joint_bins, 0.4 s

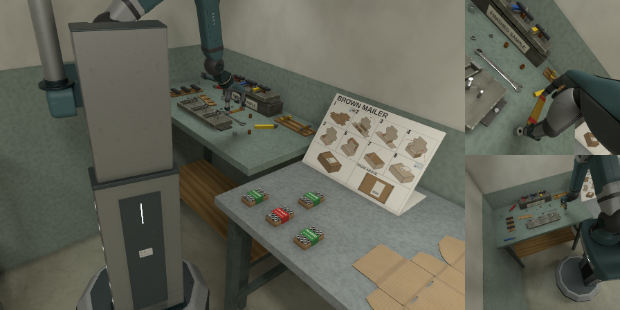R joints 82 47 124 -29 -6, 140 -473 956, -5 -3 -100, 22 -97 2, 44, tips 15 7 125, 16 87 125, 6 45 63. Torso joints 820. Base. Camera -1110 152 1536, 78 -39 -50, -42 -91 4

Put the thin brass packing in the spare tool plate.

129 128 128 128 128 78 128 128 128 128 128 128 128 128 128 128 198 128 128
